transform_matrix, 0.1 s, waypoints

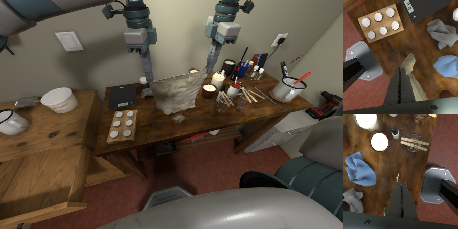R 535 -289 416, 1 2 -100, -100 0 -1, 2. L 535 -36 417, -1 -3 -100, 93 -36 1, 2. Base. Head -14 50. Camera 130 -21 672, 62 -16 -77, -25 -97 0
right matrix: 0.004 -1.000 0.006 0.535 -1.000 -0.004 0.021 -0.289 -0.021 -0.006 -1.000 0.416; gripper: 0.002
left matrix: 0.357 0.934 -0.006 0.535 0.934 -0.357 -0.032 -0.036 -0.032 0.006 -0.999 0.417; gripper: 0.002
base: 0.000 0.000 0.000
head: -0.251 0.878

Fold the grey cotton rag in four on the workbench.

right matrix: -0.002 -1.000 0.006 0.535 -1.000 0.002 0.004 -0.294 -0.004 -0.006 -1.000 0.415; gripper: 0.000
left matrix: 0.356 0.935 -0.007 0.537 0.935 -0.356 0.002 -0.029 0.000 -0.007 -1.000 0.416; gripper: 0.000
head: -0.251 0.877
